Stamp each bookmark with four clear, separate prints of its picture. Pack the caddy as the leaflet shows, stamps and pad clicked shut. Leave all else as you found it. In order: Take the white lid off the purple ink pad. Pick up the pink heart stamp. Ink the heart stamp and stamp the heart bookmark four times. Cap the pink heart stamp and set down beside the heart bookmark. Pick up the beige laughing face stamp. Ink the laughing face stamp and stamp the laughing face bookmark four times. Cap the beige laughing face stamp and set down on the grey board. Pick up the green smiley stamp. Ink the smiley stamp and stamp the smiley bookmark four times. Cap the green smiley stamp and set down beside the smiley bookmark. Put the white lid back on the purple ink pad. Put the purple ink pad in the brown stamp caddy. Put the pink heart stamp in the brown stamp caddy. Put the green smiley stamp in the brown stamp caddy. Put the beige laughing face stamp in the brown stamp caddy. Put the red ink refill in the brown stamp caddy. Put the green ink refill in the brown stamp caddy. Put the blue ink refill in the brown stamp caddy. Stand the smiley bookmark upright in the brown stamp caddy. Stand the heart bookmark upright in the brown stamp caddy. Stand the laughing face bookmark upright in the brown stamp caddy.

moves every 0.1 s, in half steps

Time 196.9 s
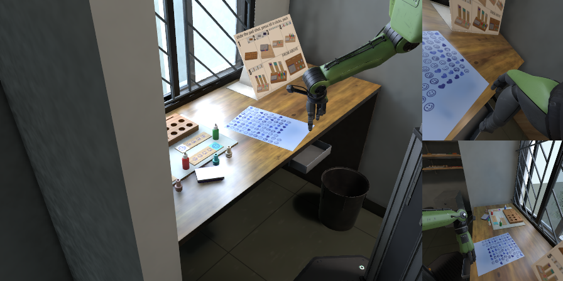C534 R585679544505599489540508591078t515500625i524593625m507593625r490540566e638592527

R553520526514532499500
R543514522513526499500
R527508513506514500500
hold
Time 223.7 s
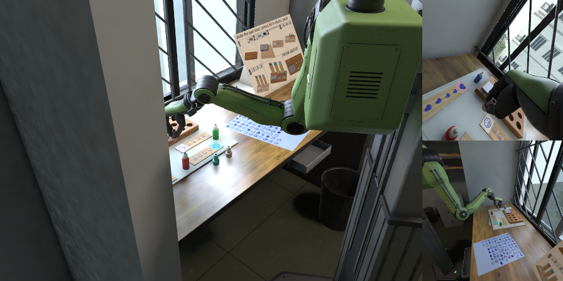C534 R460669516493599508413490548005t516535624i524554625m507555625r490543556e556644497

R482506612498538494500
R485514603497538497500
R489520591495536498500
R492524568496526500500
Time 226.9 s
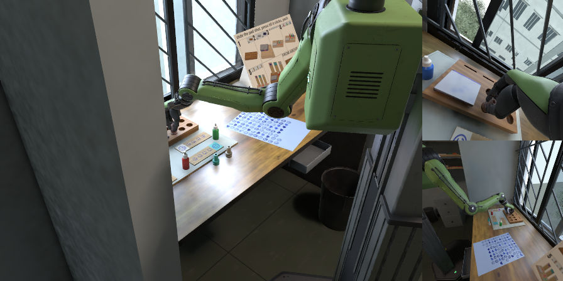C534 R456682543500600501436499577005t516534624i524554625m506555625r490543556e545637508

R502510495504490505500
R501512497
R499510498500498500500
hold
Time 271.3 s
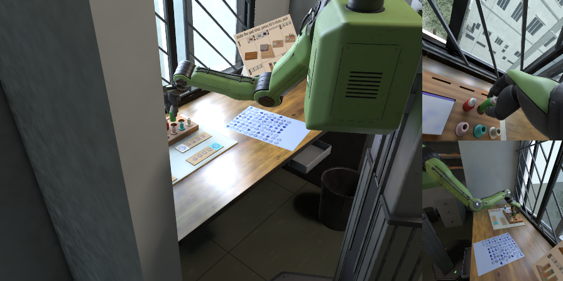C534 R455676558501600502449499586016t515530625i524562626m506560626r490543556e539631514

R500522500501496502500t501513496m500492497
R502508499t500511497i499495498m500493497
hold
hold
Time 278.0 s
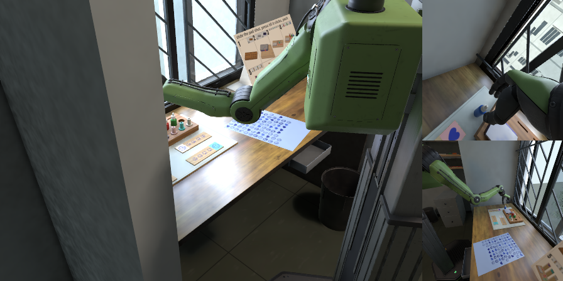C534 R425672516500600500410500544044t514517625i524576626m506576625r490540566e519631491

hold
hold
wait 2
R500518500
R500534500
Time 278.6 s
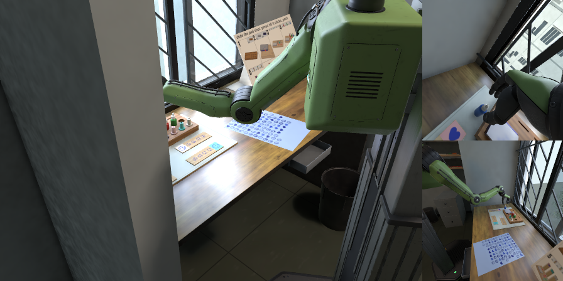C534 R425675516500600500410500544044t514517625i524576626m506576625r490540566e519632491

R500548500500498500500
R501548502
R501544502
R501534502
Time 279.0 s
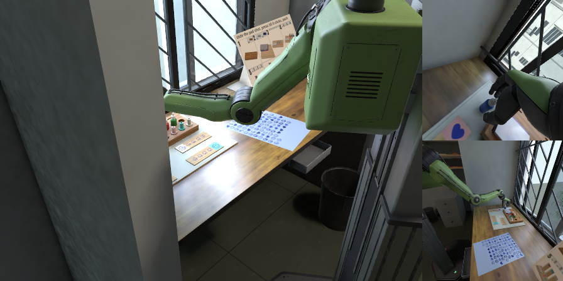C534 R425684516500600500410500543044t514517625i524576626m506576625r490540566e519632491

R500518500
R500506500500500500500
R500500500
Rt501506500i500495500m500496500
Rt501507500m500495500
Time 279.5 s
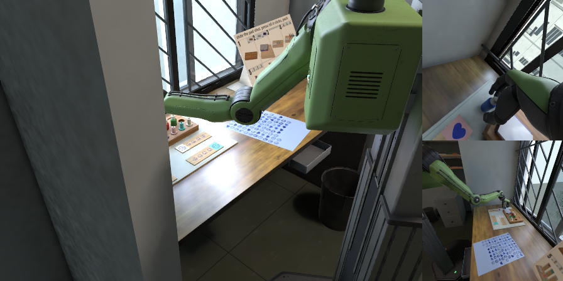C534 R425686516500600500410500543042t515518625i524575626m506576625r490540566e519632490

Rt500507500i500494500
Rt500505500i500494500m500495500
Rt500505500i500494500m500495500
Rt500505500i500494500m500495500
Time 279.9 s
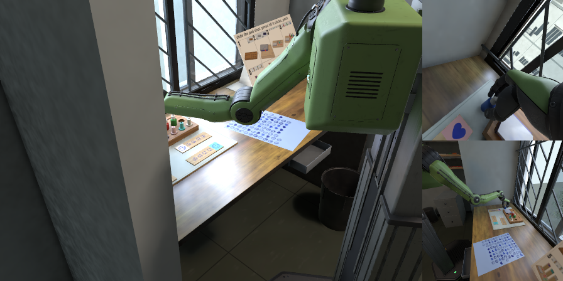C534 R425686516500600500410500543027t515526625i524567626m506569625r490540566e519632490

Rt500505500i500494500m500495500
Rt500505500i500494500m500495500
Rt500500499i500499499m500495500
Rt500500499m500495500
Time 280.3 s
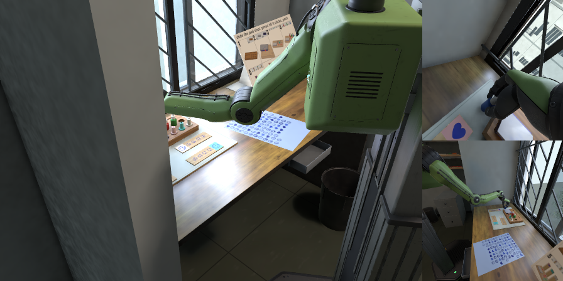C534 R425686516500600500410500543019t515529625i524562626m506563625r490540566e519632490

Rt500505499i499496499m500500499
Rt501512498i499494499m500499499r500500499
Rt501515497i499493499m500497499r500500497
Rt502513497m500496499
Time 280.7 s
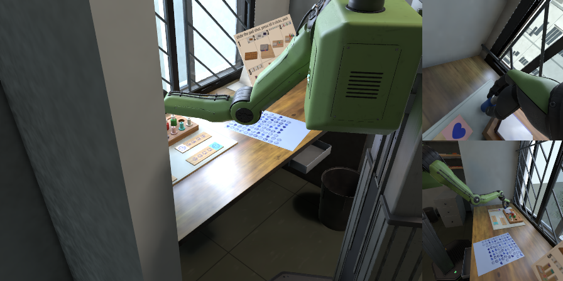C534 R425686516500600500410500543017t514531625i524562626m506563625r490540564e519632490

Rt502511497i498492498m500495498r500500497
Rr500500497
hold
R500496500r500500497
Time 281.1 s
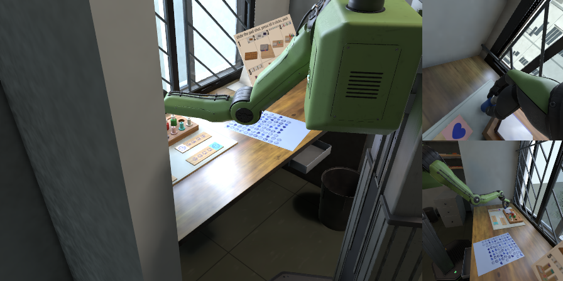C534 R425686516500600500410500543017t514531625i524562626m507563625r490540560e519632490

R502470499
R508440499500502500500r500501497
R533422496499506498500
R561422491500508496500
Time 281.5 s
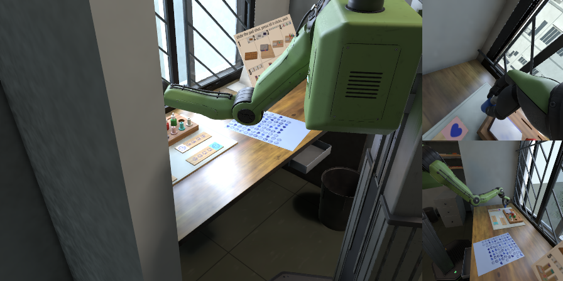C534 R428676516500600500411500545017t514531625i524562626m507563625r490541557e522633491

R586432494500512494500t502514496i499491497m499495498r500501499
R598444502500516494500t502515496i499490497m499494498
R598460526502522493500r500502499
R593472549504528494500i498490497
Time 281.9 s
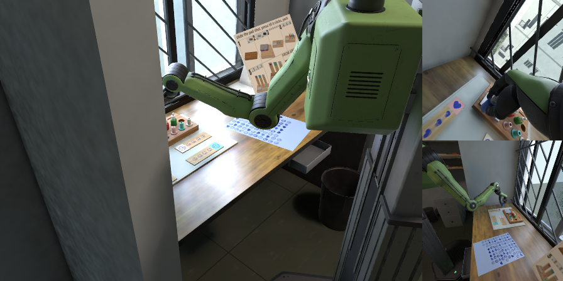C534 R446664517503600501416502554016t514531625i525561626m506562625r490542556e535639496

R583486573506534493500t503516495
R575498586507538495500
R562506596507538495500
R550510599507538497500
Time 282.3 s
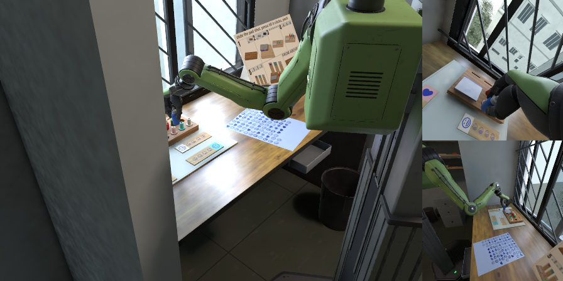C534 R462662533507600503432502574016t514531625i524562626m506562625r490543556e545637508

R532516597504538500500
R513522594501538504500
R495530595499534509500
R484534595500528511500
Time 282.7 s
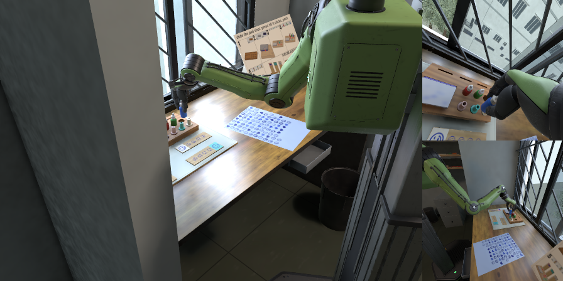C534 R465667552505600503454500589016t515531625i524562626m506562625r490543556e546632516

R483536578499518509500
R487534555500510506500
R494536528500502504500
R498534512501496502500
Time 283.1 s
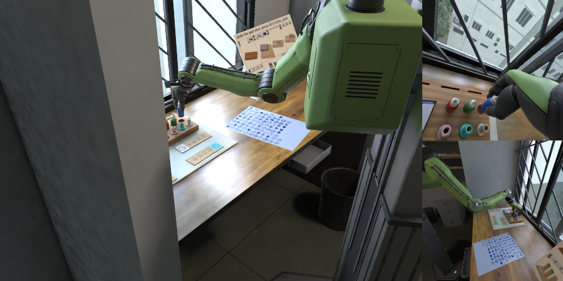C534 R462675565501600502462499593016t515531625i524562626m506562625r490543556e542630518

R501522502
hold
R500500500
Rt503515496i498489496
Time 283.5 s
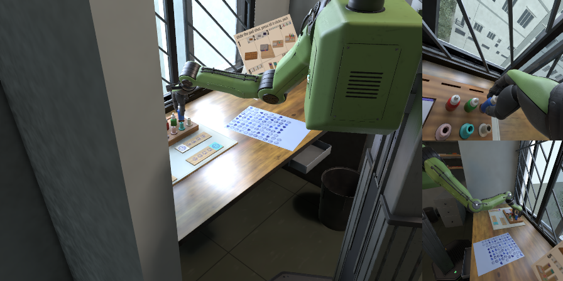C534 R462678565501600502460499592016t515531625i524562626m506562625r490543556e542630517

hold
hold
hold
R500500500495510498500
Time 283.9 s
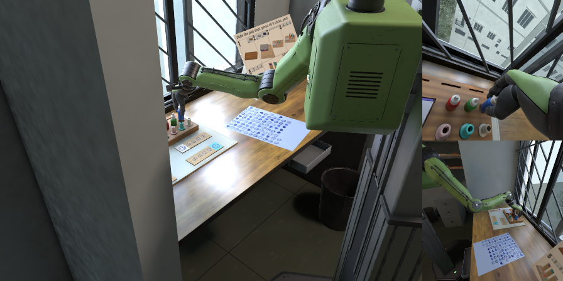C534 R462678565501600502461499592016t515531625i525561626m506562625r490543556e542630517

R499502503488522496500
R499502503485530495500
R499502503485530495500
R500502504484528493500
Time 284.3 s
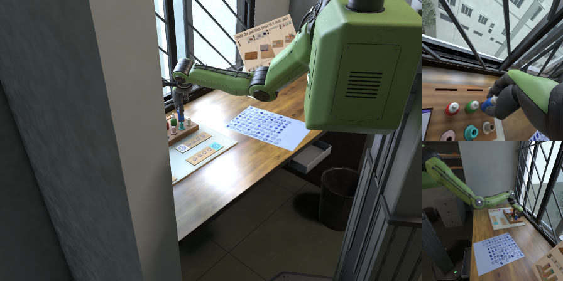C534 R462678565503600492478508597016t515531625i525561626m506562625r490543556e536627517

R498502507484526491500
R498504507485524489500
R498506507485520489500
R498506505491510493500
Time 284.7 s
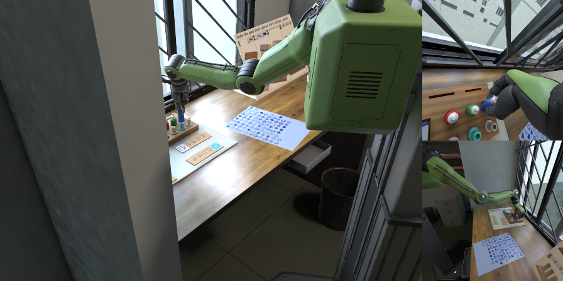C534 R461679566508597479497521598016t515531625i525561626m506562625r490543556e525621517

R500504504
R501502502505494502500
R501500502512488508500
R502502499518478512500
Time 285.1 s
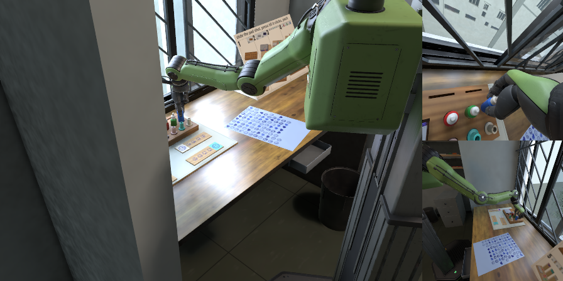C534 R461680567506599484490517598016t515531625i525561626m506562625r490543556e526622517

R503502497521470515500
R505502491523464515500
R504504490522464513500
R503506490517470510500i497489496m500496498
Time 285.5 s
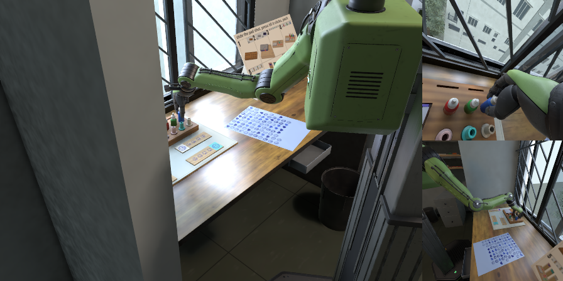C534 R462681566498600499466500594016t515530625i525561626m506561625r490543556e540629517

R502506493511478506500
R500508496506488504500
R499512498503494501500
R499514498
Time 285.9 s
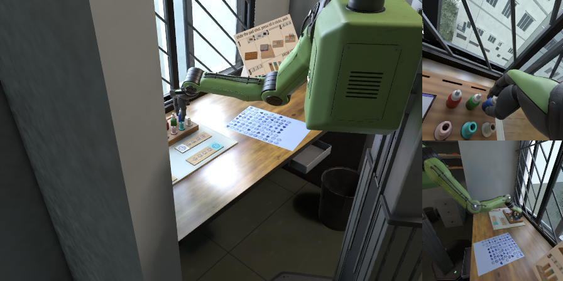C534 R462683565496600503458496591016t515530625i524561626m506561625r490543556e545631517

R499512498500498500500
hold
hold
hold
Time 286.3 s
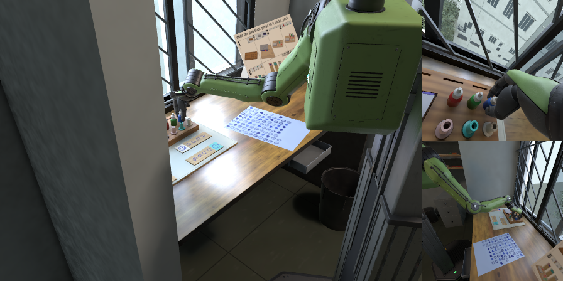C534 R462684565496600503457496590016t515530625i524561626m506561625r490543556e545632516

Rt501508498i499494498m500498499
Rt500501500i500499500m500499500
Rt500498500i500501500m500501500
Rt500497500i500503500m500503500
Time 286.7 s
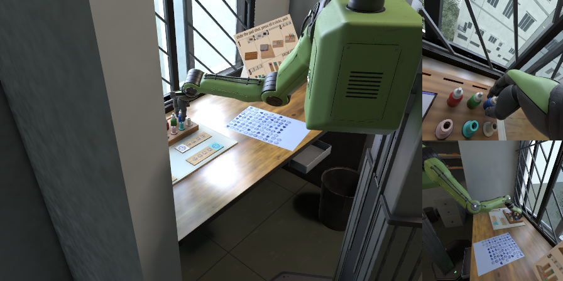C534 R462684565496600503457496590020t514528625i524563626m506563625r490543556e545632516

Rt500497500i500504500m500504500
Rt500495500i500507500m500507500r500499502
Rt501497499i500505499m500504500r500498506
Rr500497507
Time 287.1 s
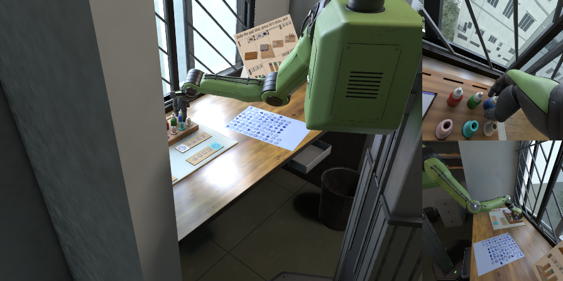C534 R462684565496600503458496590030t515524625i524569625m506569625r490541560e545632516

Rr500498506
Rr500499504
R500500500t500501500m501500500r500500503
hold
hold
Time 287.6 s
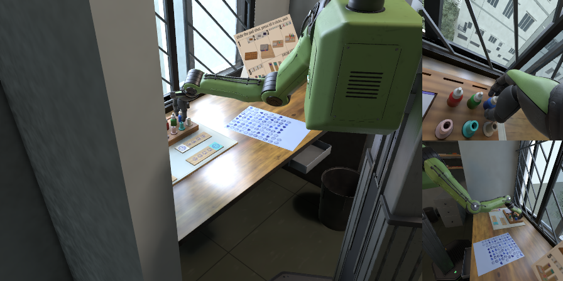C534 R462684565496600503457496590030t515525624i524569625m506569625r490540566e545632516

R500476500500504500500
R500450500500510500500
R500432500500514500500
R499434498500514500500
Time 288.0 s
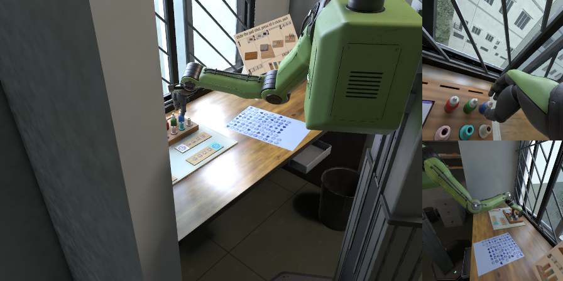C534 R462676565496600503463496593029t515525624i524569625m507569625r490540566e545630518

R499456498
hold
hold
hold
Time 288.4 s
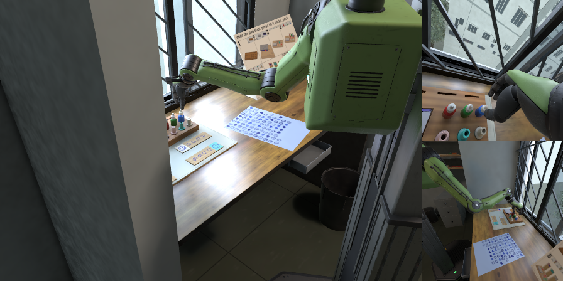C534 R462670565496600503466496594029t515525624i524569625m507569625r490540566e544629519

Rt500499500i500501501
Rt500491502i499510503m499492496
Rt500478502i497523502m498479478
Rt500472500i495527499m499478463
Rt500473497i495525496m502488461
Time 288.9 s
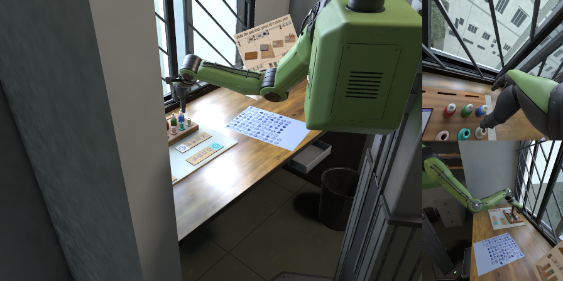C534 R462670565496600503466496594055t515501626i520596627m506546594r490540566e544629519

Rt500483497i494514497m502496473
Rt500491498i496506498m500499489
Rm500499495
Rm500499498
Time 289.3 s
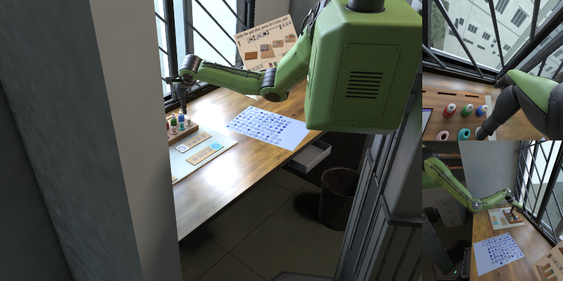C534 R462670565496600503466496594071t515488623i515604624m506544575r490540566e544629519

R510500487501498497500t500508501i500492501
R527498466502492495500t500511501i500488501
R545500441506484493500t500513501i500489500
R560500423505478491500t500513500
